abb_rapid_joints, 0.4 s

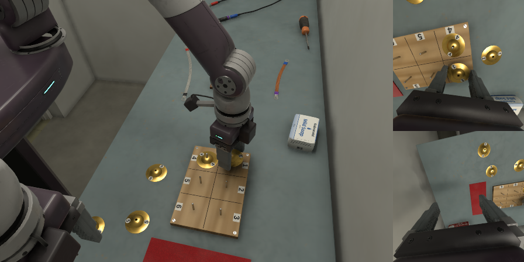R joints 11 9 25 106 0 39 -11, 401 -255 209, 0 0 -100, -1 100 0, 94. L joints -12 57 14 70 0 39 -9, 541 87 45, -1 0 -100, 36 93 0, 51. Torso joints 750. Camera 604 -309 555, -23 65 -73, 97 24 -9
T_ROB_R: MoveAbsJ [10.9,9.4,25.5,105.6,-0.1,39.1,-11.4], vmax, fine, tool0;
T_ROB_R: g_MoveTo 94.0;
T_ROB_L: MoveAbsJ [-12.0,57.2,13.8,70.2,-0.1,39.0,-9.1], vmax, fine, tool0;
T_ROB_L: g_MoveTo 50.7;
Set_torso [750.0];

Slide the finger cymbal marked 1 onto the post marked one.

T_ROB_L: MoveAbsJ [-12.2,57.4,14.1,70.3,-0.2,38.5,-8.9], vmax, fine, tool0;
T_ROB_L: g_MoveTo 44.8;
